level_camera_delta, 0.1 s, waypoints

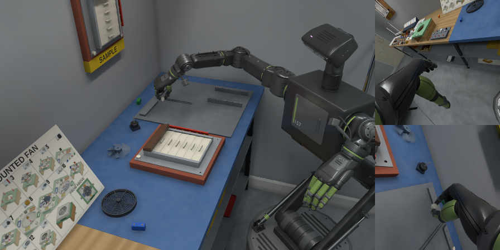R -150 848 1493, -9 95 29, -97 -2 -23, 5, tips 15 33 124, 16 60 125, 7 45 63, -10 43 55, -22 42 51. L 366 743 723, 0 100 0, 89 0 46, 96, tips 15 12 123, 21 -106 124, 4 -106 125, -13 -107 122, -28 -104 102. Base. Camera 1744, -2 56 83, 100 3 0

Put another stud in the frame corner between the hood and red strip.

R497496445500485500495t501510497i502489497m500500500r500500500l501499502 L500500500500500500500 B500501500
